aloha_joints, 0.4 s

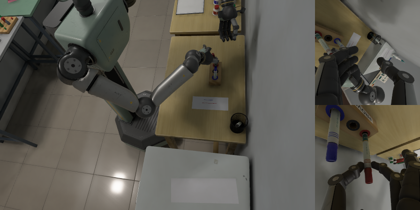R joints 50 2 -65 82 -51 -34 -24, 524 256 162, 24 66 -71, -92 39 5, 11, tips 0 -15 144, 23 78 145, 0 14 146, -23 84 143. L joints 83 72 -81 99 -53 23 -98, 599 285 306, 34 -63 -69, 60 -42 68, 40, tips 0 30 145, 23 -28 147, 0 -28 147, -23 -28 147. Torso joints 763. Base. Camera 735 -518 1180, -34 34 -88, 90 40 -19
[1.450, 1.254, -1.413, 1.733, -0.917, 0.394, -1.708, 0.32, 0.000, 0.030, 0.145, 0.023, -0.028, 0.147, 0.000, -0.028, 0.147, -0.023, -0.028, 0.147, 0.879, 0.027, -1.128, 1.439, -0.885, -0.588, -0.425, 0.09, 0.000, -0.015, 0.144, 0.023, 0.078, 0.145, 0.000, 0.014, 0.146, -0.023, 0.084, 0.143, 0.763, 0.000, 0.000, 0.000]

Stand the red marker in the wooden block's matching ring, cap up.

[1.449, 1.255, -1.413, 1.730, -0.916, 0.397, -1.710, 0.32, 0.000, 0.030, 0.145, 0.023, -0.029, 0.147, 0.000, -0.028, 0.147, -0.023, -0.028, 0.146, 0.948, -0.082, -1.133, 1.283, -1.001, -0.611, -0.368, 0.00, 0.000, -0.002, 0.139, 0.023, 0.078, 0.145, 0.000, -0.006, 0.137, -0.023, 0.089, 0.139, 0.763, 0.000, 0.000, 0.000]
